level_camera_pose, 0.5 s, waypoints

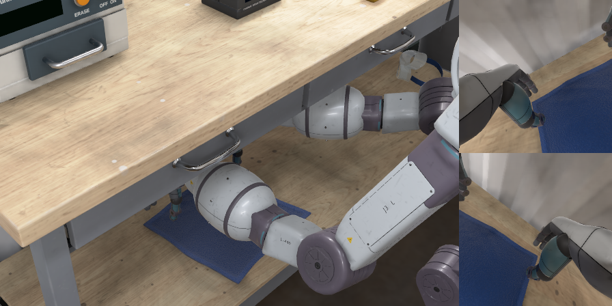R -3 1153 1411, -1 100 0, -78 -1 62, 60, tips 21 18 153, 30 98 155, 6 98 154. L -164 1154 1213, 0 100 0, 79 0 -62, 60, tips 22 -18 153, 30 -98 155, 6 -98 154. Camera 1218, 1 62 78, 100 -1 0
R499788603499600500422499562060t500500500i500500500m500500500 L459789553500600500579500438060t500500500i500500500m500500500

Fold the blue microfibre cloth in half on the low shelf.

R497799605499600500422499562060i500501500 L456799554500600500579500438060i500499500
